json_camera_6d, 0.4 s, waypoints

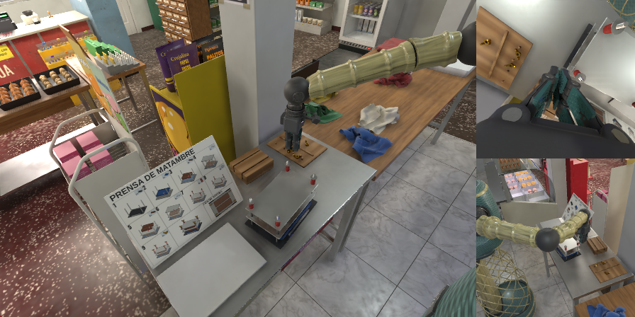R 209 -52 993, 8 72 69, -49 63 -60, 3. Base. Camera 1722, -8 -72 -69
{"arm": {"position": [0.209, -0.052, 0.993], "rotation": [0.866, 0.291, -0.408, -0.495, 0.625, -0.604], "gripper": 0.003}, "base": [0.000, 0.000, 0.000]}

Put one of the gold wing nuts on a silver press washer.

{"arm": {"position": [0.164, 0.027, 0.873], "rotation": [0.791, 0.362, -0.493, -0.606, 0.579, -0.546], "gripper": 0.000}, "base": [0.000, 0.000, 0.000]}
